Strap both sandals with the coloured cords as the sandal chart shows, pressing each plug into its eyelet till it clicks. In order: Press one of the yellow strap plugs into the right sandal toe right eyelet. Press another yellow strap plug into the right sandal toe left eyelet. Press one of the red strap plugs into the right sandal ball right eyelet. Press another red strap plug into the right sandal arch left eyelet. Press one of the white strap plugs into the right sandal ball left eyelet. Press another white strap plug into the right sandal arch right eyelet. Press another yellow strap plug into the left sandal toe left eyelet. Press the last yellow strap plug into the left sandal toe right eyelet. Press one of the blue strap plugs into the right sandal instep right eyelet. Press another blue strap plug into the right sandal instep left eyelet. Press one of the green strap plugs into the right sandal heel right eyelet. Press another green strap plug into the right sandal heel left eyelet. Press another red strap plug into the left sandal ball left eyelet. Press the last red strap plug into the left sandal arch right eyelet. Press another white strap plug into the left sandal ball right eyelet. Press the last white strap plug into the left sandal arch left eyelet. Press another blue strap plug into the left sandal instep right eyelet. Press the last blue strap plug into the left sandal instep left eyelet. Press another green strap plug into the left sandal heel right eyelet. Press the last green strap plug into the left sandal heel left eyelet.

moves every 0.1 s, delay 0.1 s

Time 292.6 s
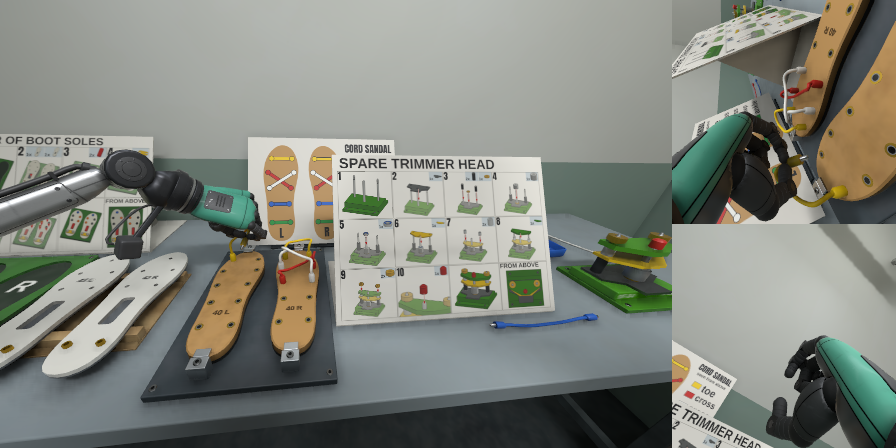C526 R552468316494566575495425566015t518526607i518568608m506543575r490540566l479539560e612519265 L459559355501576565400502499000t518463607i521448608m506455563r490457556l478458551e391539258 E495508

L505498506518498499500e492507489
L505499505518498499500e493507491
L505498505516499499500
L504499504513499499500
L503498503511499499500
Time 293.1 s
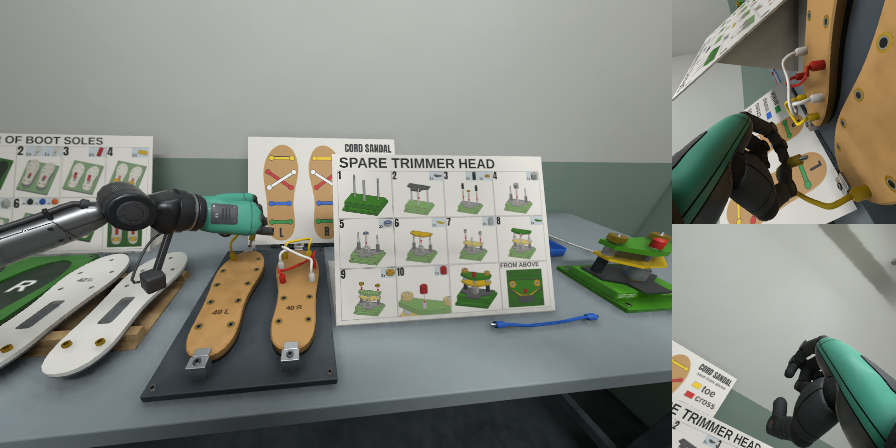C526 R552468316494566575495425566015t518526607i518568608m506543575r490540566l479539560e612519265 L462557359500553585400505497000t518463607i521448609m506455563r490457556l478458551e387542253 E495508

L502499501507500500500
hold
hold
L500505501500499499500
L500511501
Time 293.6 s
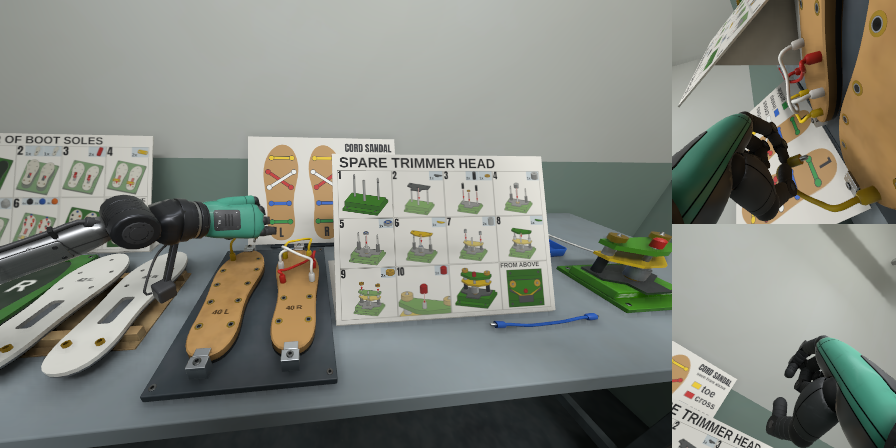C526 R552467315494566575495425566015t518526607i518568608m506543575r490540566l479539560e612519265 L463556360500544590400506497000t518463607i521448609m506455563r490457556l478458551e387543252 E495508

L501518501500499498500
L501520501
L501519501500499498500
L501514501
L500509500
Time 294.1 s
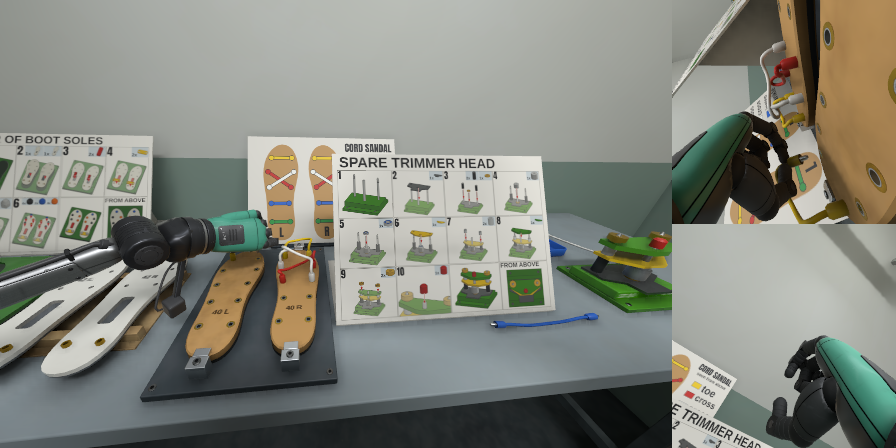C526 R552467316494566575495425566015t518526607i518568608m506543575r490540566l479539560e612519265 L463564361499544590401509495000t518462607i521448609m506455563r490457556l478458551e387546252 E495508

L500505500
L499503499
L499502498
L499502497
L499502496t501490494i500510493
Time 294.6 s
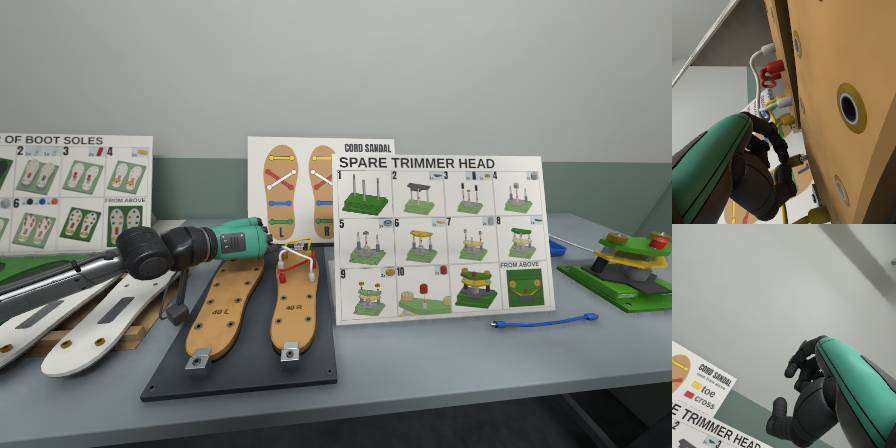C526 R552467315494566575495425566015t518526607i518568608m506543575r490540566l479539560e612519265 L463567361499544590401509495000t518462607i521448609m506455563r490457556l478458551e387548252 E495508

L499502495t501488493i500512492
L499502494t502486492i501514491
L499502493t503485491i503515489
L499503493t503483489i504517487
L500503494t503481488i504518486
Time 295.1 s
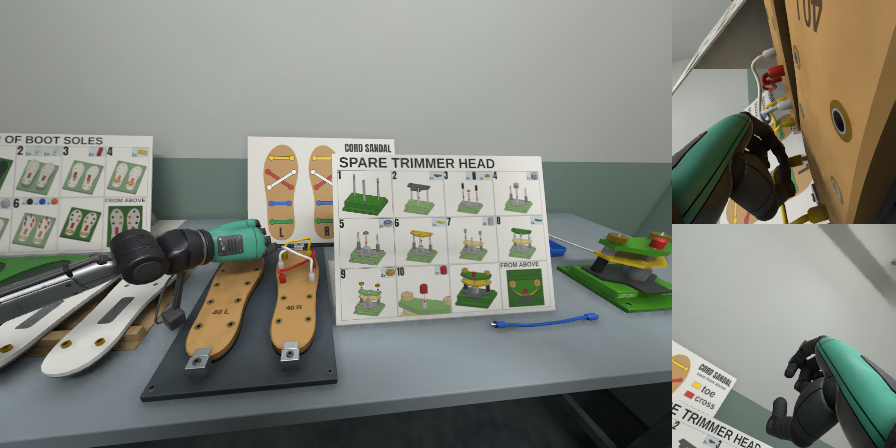C526 R552468316494566575495425566015t518526607i518568608m506543575r490540566l479539560e612519265 L462567359499543590401509495000t517462607i519448609m506455563r490457556l478458551e386548250 E495508

L500503497
hold
hold
L499505499
L498507499
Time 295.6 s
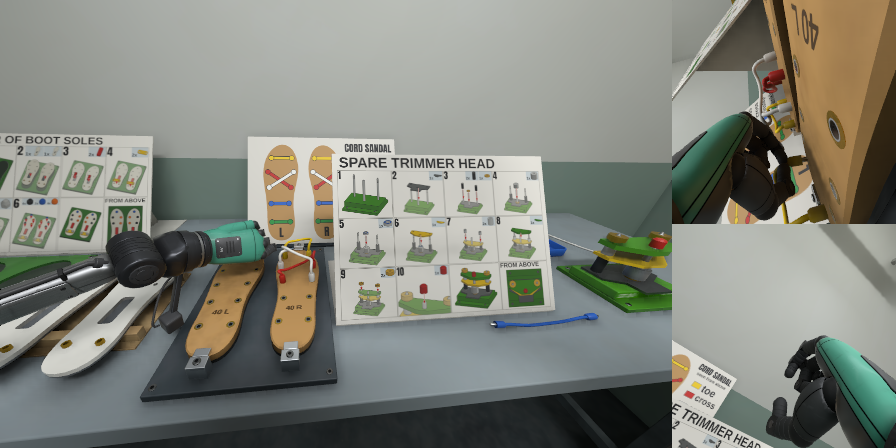C526 R552468316494566575495425566015t518526607i518568608m506543575r490540566l479539560e612519265 L462567358499543590401509495000t517461607i519448609m506455563r490457556l478458551e385548250 E495508

L498509499
L498510499
L499511499
L499512499
L499512499
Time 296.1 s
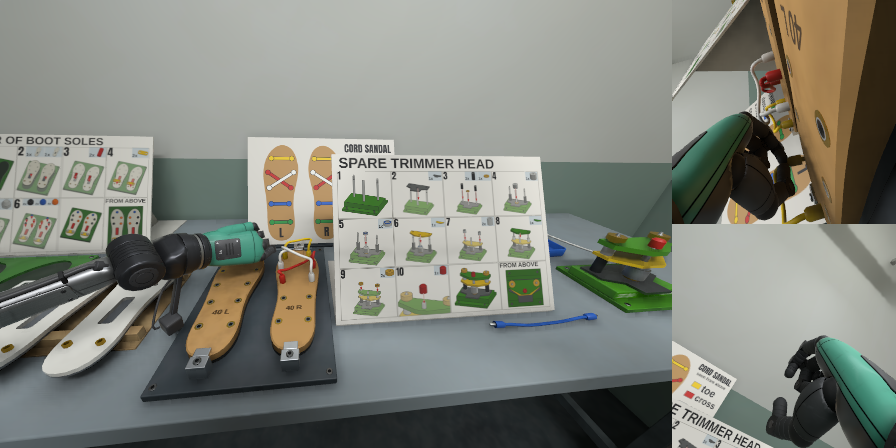C526 R552468316494566575495425566015t518526607i518568608m506543575r490540566l479539560e612519265 L462568358499542591401510495000t517461607i519448609m506455563r490457556l478458551e385549250 E495508

hold
hold
hold
L500503498
L500500499
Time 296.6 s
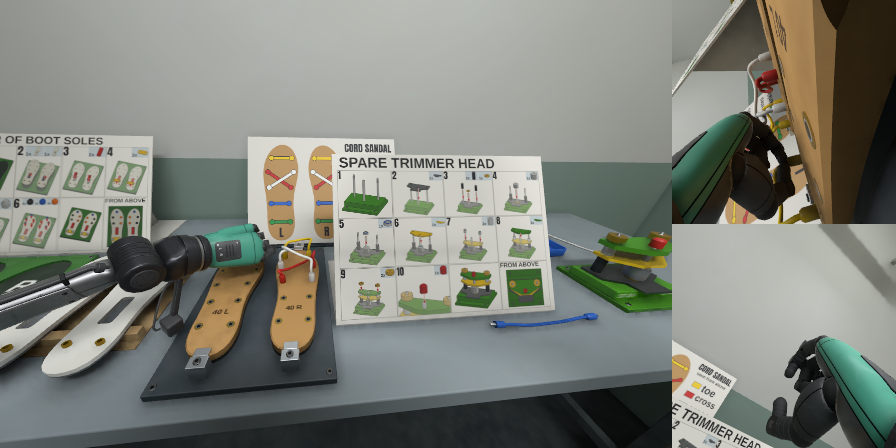C526 R552468316494566575495425566015t518526607i518568608m506543575r490540566l479539560e612519265 L462569358499543591401510495000t517461607i519448609m506455563r490457556l478458551e385549249 E495508

L500499499t502487492i503512490m500500502r500501502l500501501
Lt501498497i500500496m500500504r500501504l500501502
Lt501506501i499491499m500502508r500504507l501502507
Lt501508501i499490499m500501509r500502508
Lt502508502i499491500l501501505
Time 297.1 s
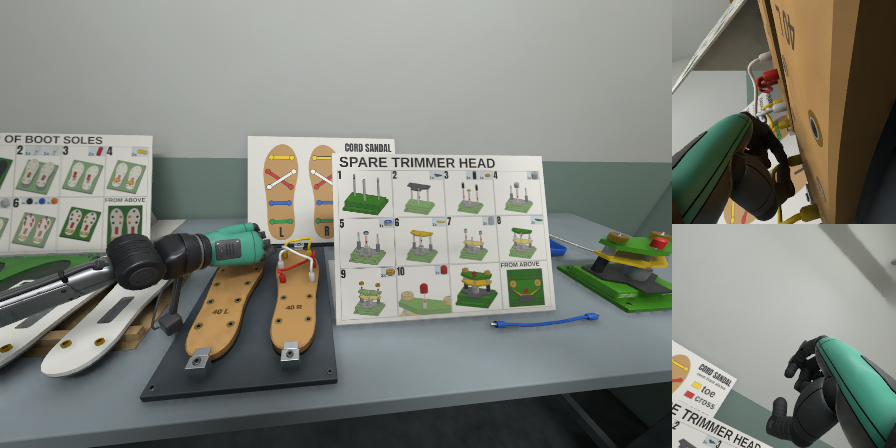C526 R552467315494566575495425566015t518526607i518568608m506543575r490540566l479539560e612519265 L462569358499544590401509495000t516462606i519445607m507456567r490459560l478460554e385548249 E495508

Lt500503499i499496500
Lt500500499i500500501m500500502l500500501
L500499500t500503499i500498500r500500501l500500501
L500497497t499506500i499495500
L500494494
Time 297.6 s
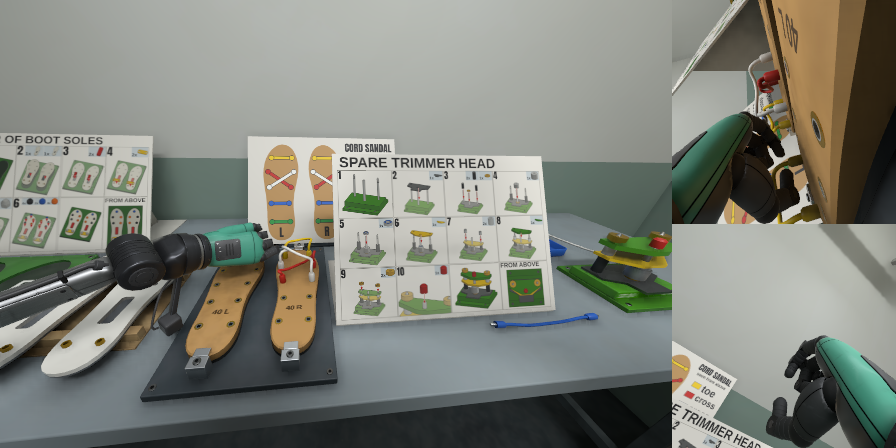C526 R552467315494566575495425566015t518526607i518568608m506543575r490540566l479539560e612519265 L462568357499544590401509495008t518470606i518436608m507457574r490460566l479461559e385548249 E495508

L500489492
L501484491t500501500i500499500
L500477493500499499500e497489496
L499470494500498497500
L496461491499496494500
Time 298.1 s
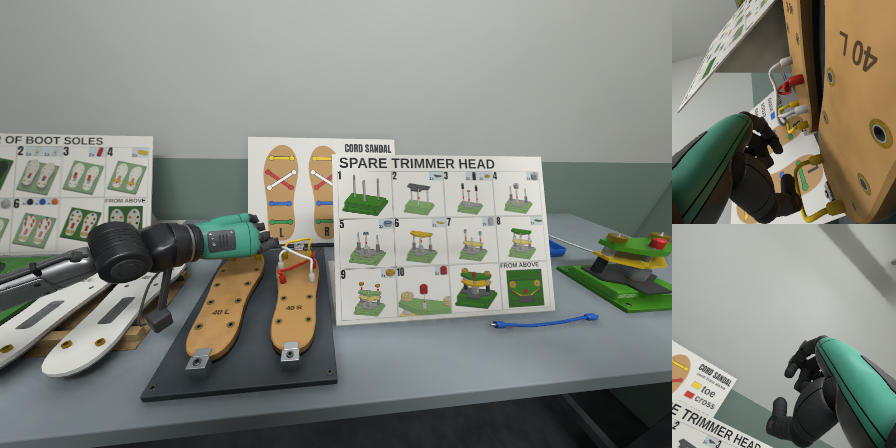C526 R552468316494566575495425566015t518526607i518568608m506543575r490540566l479539560e612520265 L462560354499543590401510494015t517474607i517432608m507457574r490460566l479461560e384546247 E495508

L493457485498493490500
L491457481498491486500
L491460480499490485500
L490462479499489485500
L490462479498489485500
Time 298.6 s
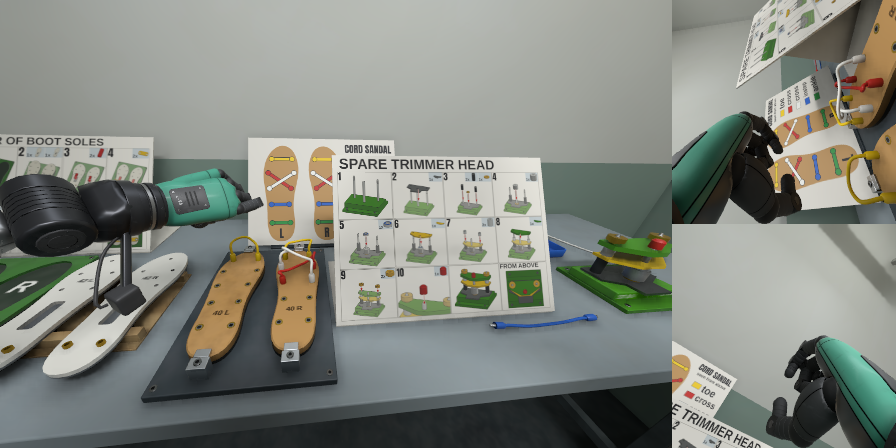C526 R552468316494566575495425566015t518526607i518568608m506543575r490540566l479539560e612520265 L458540346496547588407530479015t517474607i517432608m507457575r490460566l479461560e380542241 E495508

L490463480498489484500
L491463480498489484500
L490463479498489485500
L490462479498490485500
L490462479498490485500
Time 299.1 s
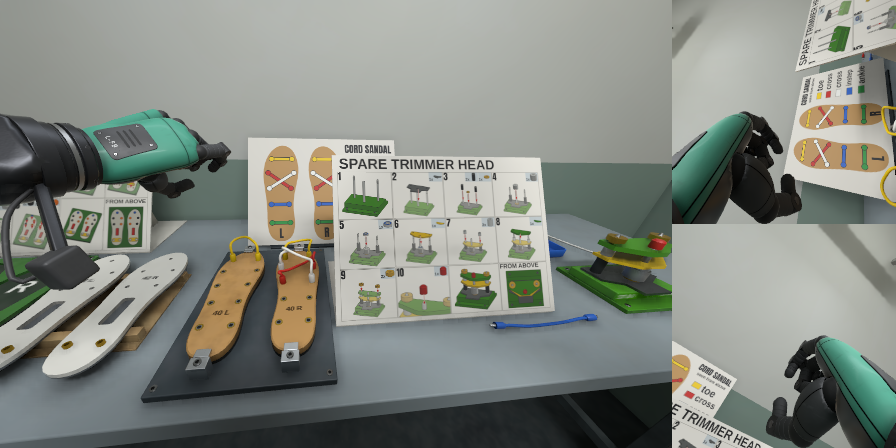C526 R552468316494566575495425566015t518526607i518568608m506543575r490540566l479539560e612520265 L452520335492552585424552461015t517475607i517432608m507457575r490460566l479461560e378539235 E495508

L490462479498489485500e498490495
L490462480499489485500e500487497
L490463480499489485500e500489499
L491463479498489484500
L490463479498489484500
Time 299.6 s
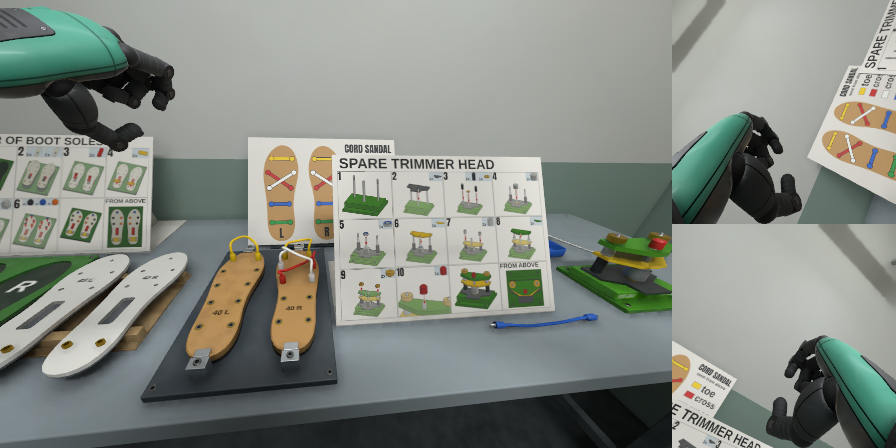C526 R552468316494566575495425566015t518526607i518568608m506543575r490540566l479539560e612519265 L447501325491557582450568447015t517475607i517432608m507457575r490460566l479461560e377534232 E495508

L490462479498490485500
L490462479498490485500
L490462479498489485500
L490463480498489485500
L491465481498490486500
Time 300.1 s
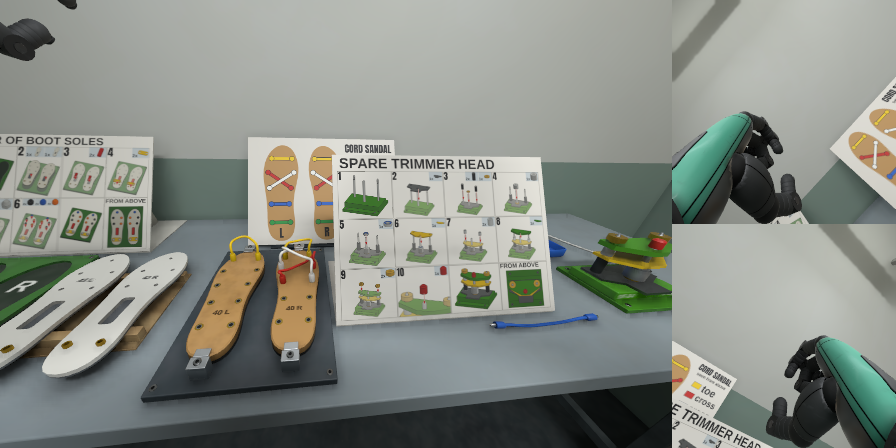C526 R552468316494566575495425566015t518526607i518568608m506543575r490540566l479539560e612519265 L441482314493563578482576437015t517475607i517432608m507457575r490460566l479461560e380527238 E495508

L492469483498491488500
L493475486499492490500
L495481489499494493500
L497489494
L499496498500499499500e501495498
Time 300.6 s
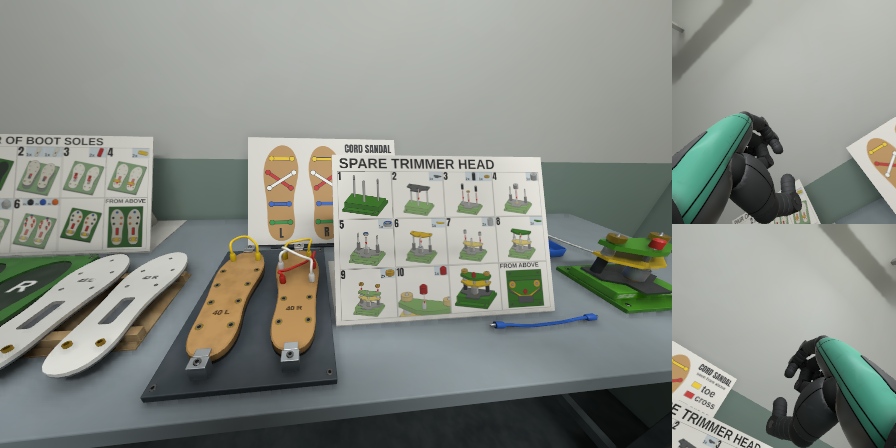C526 R552468316494566575495425566015t518526607i518568608m506543575r490540566l479539560e612519265 L438469306494566575504575434015t517475607i517432608m507457575r490460566l479461560e384519244 E495508

hold
hold
hold
R500495498e497498503 L500495498e502498504
R500487496501500500500e494493505 L501487497501500500500e505493508
